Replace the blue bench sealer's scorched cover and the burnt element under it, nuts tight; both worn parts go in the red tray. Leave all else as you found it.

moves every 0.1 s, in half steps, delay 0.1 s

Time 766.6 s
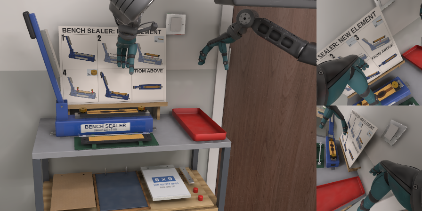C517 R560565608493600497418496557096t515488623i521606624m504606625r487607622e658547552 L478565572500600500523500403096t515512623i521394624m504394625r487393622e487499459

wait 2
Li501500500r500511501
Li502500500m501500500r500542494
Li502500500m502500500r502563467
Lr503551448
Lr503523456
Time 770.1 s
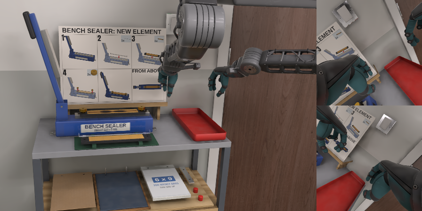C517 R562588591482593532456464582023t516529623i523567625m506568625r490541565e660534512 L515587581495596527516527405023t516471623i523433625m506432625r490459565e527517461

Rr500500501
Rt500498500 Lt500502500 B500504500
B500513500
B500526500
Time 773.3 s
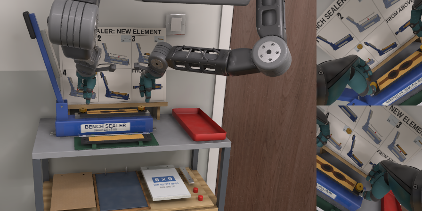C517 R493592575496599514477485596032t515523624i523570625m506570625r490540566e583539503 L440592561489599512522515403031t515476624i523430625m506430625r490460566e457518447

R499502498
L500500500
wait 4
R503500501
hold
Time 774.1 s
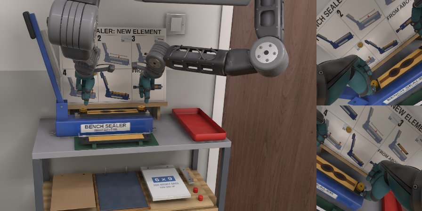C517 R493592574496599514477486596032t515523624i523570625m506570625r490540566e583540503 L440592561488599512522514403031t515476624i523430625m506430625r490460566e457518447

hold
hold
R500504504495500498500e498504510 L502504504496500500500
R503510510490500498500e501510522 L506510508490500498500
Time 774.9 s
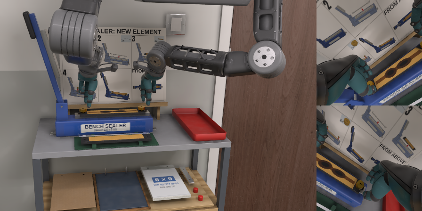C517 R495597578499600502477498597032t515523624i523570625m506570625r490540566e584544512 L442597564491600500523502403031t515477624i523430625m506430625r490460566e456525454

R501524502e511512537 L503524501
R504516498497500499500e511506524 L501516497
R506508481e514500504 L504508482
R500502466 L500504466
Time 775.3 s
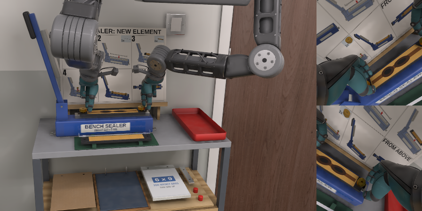C517 R496601577500600500477500597032t515523624i523570625m506570625r490540566e586545517 L443601563491600498523500403031t515477624i523430625m506430625r490460566e456525454

R460502460 L460502460
R419502471i500497500e438506515 L420500473
R412500509i501492500e438514549 L411500511
R446500543i501490499e469516573 L448502546496498502500m498510498
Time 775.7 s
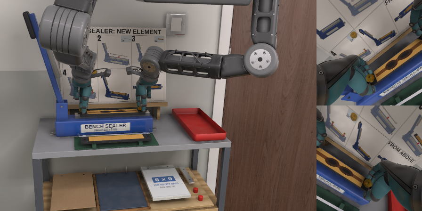C517 R485601574500600500477500597034t515524624i523572626m506574626r490540566e578546521 L432601560491600499522501403034t515477624i524427625m507428626r490460566e446522453

R528500560i500498500m501496499e531514565 L529500562m499502499
R584500543m500499500e576506532 L584500543
R582502479e578496488 L582502479m500499500
R553508442t489503500i500501500e547490466 L553506438t514495501
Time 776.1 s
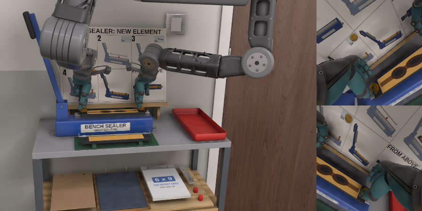C517 R493600580499600500477500597031t521524624i524570626m506570626r490540566e587547527 L440600567491600498523500403033t507478624i524430625m506430625r490460566e453528457

R481510435t491500500e487496471 L479508432t512498501
R416498461t498500500e432502491 L416500461t502499500
R406496512t501500500i501493499 L404500515t499500500
R430494540i501489499m503503501 L443500546m498510498
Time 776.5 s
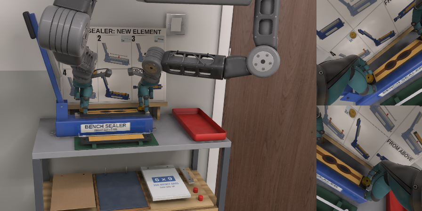C517 R491603576505600500480501598030t514524624i523573626m501564623r490540566e581547525 L434602562492600498523500403032t516476624i524428625m506429625r490460566e446522453

R474490548i500492499m506507502 L508496557i499504500m500502500
R547496541i500497499 L560492540
R588504482i500501500m501501500 L590502481e554494482
R559508441t490501500m500499500 L562506437
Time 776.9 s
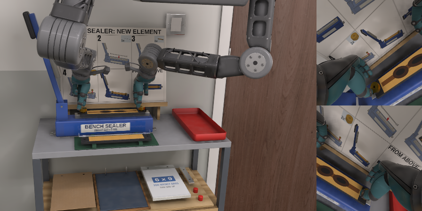C517 R495601578500600500477501597031t518524624i524569625m507571625r490540566e586547526 L443601565492600498523500403032t512477624i523430626m506430625r490460566e451527457

R481510435t491499500i500502501 L477510433t511498501
R416498461t498500500i500501500e436502496 L416500461t502499500
R408496511i501492499 L407498513
R444498544t501500500i501490498 L445500545t498501500m498510497
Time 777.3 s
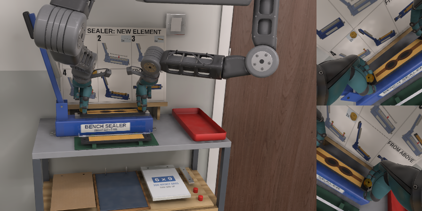C517 R485601574500600500477500597034t514524624i524571625m507573626r490540566e579547525 L432601560491600498523500403033t516476624i524427626m506428626r490460566e444522453

R529500559i500498500m500497499 L529500559m500502499
R585500545 L587500544
R582502479i500501501 L583500481m500499501
R555508441t489503500i500501500e549492469 L555502441t516493501
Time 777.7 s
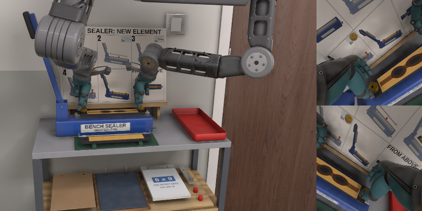C517 R493600580499600499477500597031t520524624i524570626m507570625r490540566e586547526 L440601566491600498523500403037t508482624i523430626m506430625r490460566e450527457

R482510437t492500500e489496476 L478502437t509493500
R417498463t499500500e434502495 L416498461t502498500
R406496512t501500500i501493499 L404498515t499500500
R441498543i501490499 L443500546m498510497
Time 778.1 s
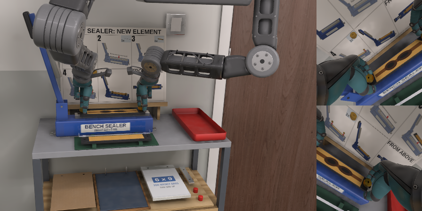C517 R485601574500600500477500597034t514524624i524572625m506573626r490540566e579547524 L432601561491600498523500403033t516476624i524427626m506428626r490460566e443521453

R528500557i500498500 L528500560m500502499
R586500542 L584500543e550534525
R580502480 L583502481
R553508442 L554504439t516494501m500499500
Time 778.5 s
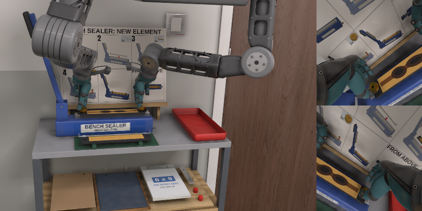C517 R493600580499600500477500597031t521524624i524570625m507570625r490540566e586547525 L440600566491600498523500403035t508481624i523430626m506430625r490460566e448527457

R482510437t491500500 L481506435t511494500
R417500460t498500500e435504497 L415498459t502498500
R405496510 L406498514t499500500m498506499
R443498542t502500500i501490498 L443500546t498501500m498511498
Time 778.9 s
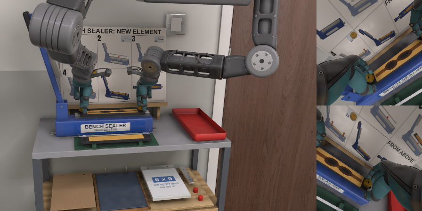C517 R485601574500600500477500597034t514524624i524572626m506573626r490540566e579547524 L432601560491600498523500403033t517476624i524427626m506428625r490460566e442521453

R528500557i500498499 L529500559m500502500
R584500550 L584500550
R570500517i500502501 L574500519
R546506509 L547502511t516494501
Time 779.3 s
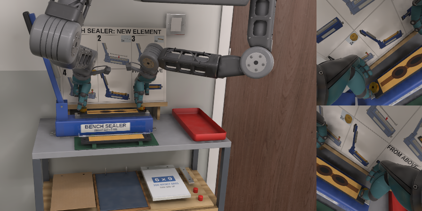C517 R492599581499600499477501597034t524521624i524570625m507570625r490540566e585547526 L439600568491600498523500403037t503482623i523430626m506430625r490460566e447529459

Rt488504499 Lt516493501
R504510503t490504499 Lt510493500
Rt498501500 Lt500499500
Rt502499501 Lt497501500
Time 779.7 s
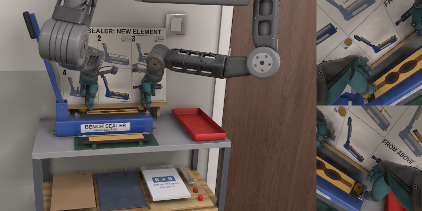C517 R494601583500600500477500597031t512524624i524571626m507570625r490540566e586547526 L441601569491600498523500403030t519475624i523430626m506430625r490460566e448529460

hold
R497500499 Lt498501500
Rt501500500
R498498501
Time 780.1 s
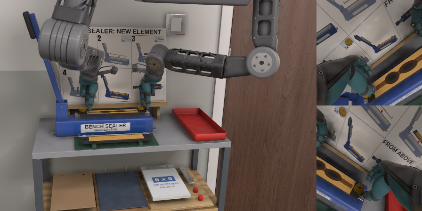C517 R494601583500600500477500597032t514523625i524571626m507570625r490540566e586547526 L441601569491600498523500403031t515476624i523430626m506430625r490460566e448529460

hold
hold
R510500463 L509500461
R510500429e523492467 L509500427
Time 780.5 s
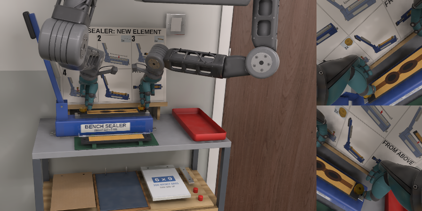C517 R494600581500600500477500597032t515523625i524571626m507570625r490540566e587547525 L442600568491600498523500403031t515477624i523430626m506430625r490460566e449527457

R471502425e482494475 L469502426
R424500464e434500495 L422500465
R411500511i501489499 L408502515
R445502541i500491499 L445502545m498510498e451534549
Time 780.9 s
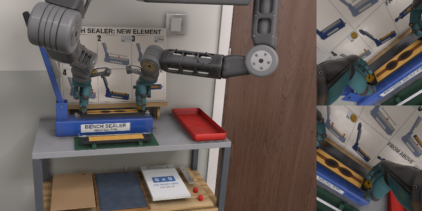C517 R484600574500600500477500597034t515523625i524571626m506573626r490540566e578547523 L432601560491600498523500403034t515477624i524427626m507428626r490460566e441520453

R530502561i500498500 L529500562m499502499e503548548
R585500545i500501500 L585500545
R579502478 L582502479m500499500
R552508440 L554504439t515494501
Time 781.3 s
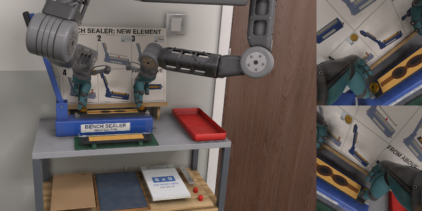C517 R495600578500600500477500597032t518524625i524570626m507570625r490540566e586547525 L442600565492600498523500403032t511477624i523430626m506430625r490460566e446526457

R481510435t491500500 L480508433t512498501
R417498460t498500500 L416500461t502499500
R408496511i501491499e428506523 L405500513t499500500
R443498542t501500500i500491499 L445502545m498510498
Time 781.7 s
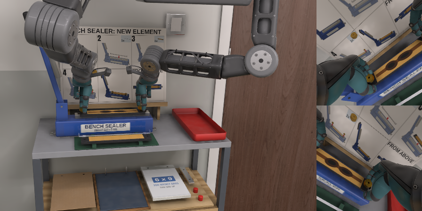C517 R484600574500600500477500597034t514523624i524571626m506573626r490540566e578547522 L432601560491600498523500403033t516476624i524427626m506428625r490460566e439520453

R529502559t501500500i500498500 L530500561m500502500
R584500543i500501500 L585498545e549538524
R579502478 L583500481m501499501
R553506442t489503500 L555502441t515494501m500499500
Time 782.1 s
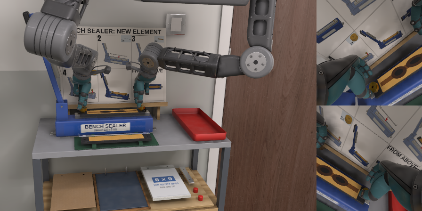C517 R492599580499600500477500597031t521524624i524570625m507570625r490540566e585547524 L440600566491600498523500403034t509479624i523430626m506430625r490460566e444526457

R482508437t491500500 L478508434t509496500
R415498459t498500500e435502497 L415498459t502499500
R405498510t501500500i501492499 L404498515t499500500
R443498542i500491499e460510553 L443500546m498510498
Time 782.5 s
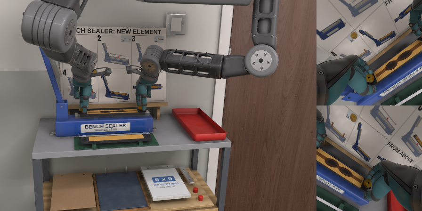C517 R484600574500600500477500597033t514524625i524572625m506573626r490540566e578547522 L432600560491600498523500403034t516476624i524427626m506428625r490460566e438520453

R529500559i500498500e527510558 L529500559m500502499
R586500547e576504532 L585500545
R580500480i500501500e578496488 L583500481m500499500
R552506440e547492466 L553504438t514495501
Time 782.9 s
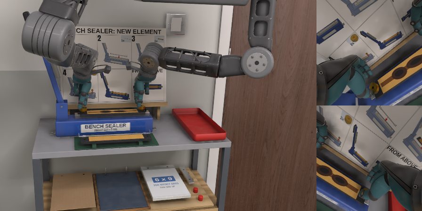C517 R493599580499600500477500597032t521523625i524570625m507570625r490540566e587547528 L440599567491600498523500403033t508478624i523430626m506430625r490460566e443526457

R481508435t491501499e485498472 L479508432t510498501
R416500461t498500500 L416500461t502499500
R405498510i501492499 L406500514t499500500m499507499
R445498541t502499500i500491499 L445500545m499510498e453530548
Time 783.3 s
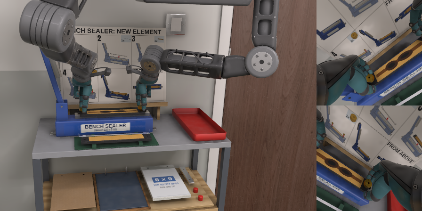C517 R484600574500600500477500597033t514524624i524571625m506573626r490540566e579547526 L432600560491600498523500403033t516476624i524427626m506428625r490460566e437519453

R529500559i500498500 L530500561m500502500e502546546
R584498546i500501500 L584500543
R579500478 L582500479
R552506440t490504500 L553504438t514495501m500499500
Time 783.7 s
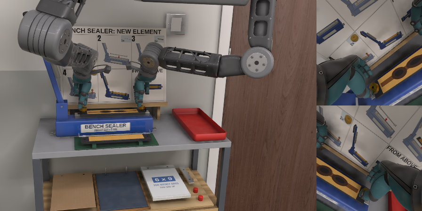C517 R493599580499600500477500597032t520523624i524570625m507570625r490540566e587547527 L441599566491600498523500403032t508478624i523430626m506430625r490460566e441525457

R478508434t493501500e487498475 L477508433t510498501
R414500462t498500500 L414500462t502499500
R405496513i501492500 L404500515t499500500
R443498542t501500500i501491499 L443502546m498510498
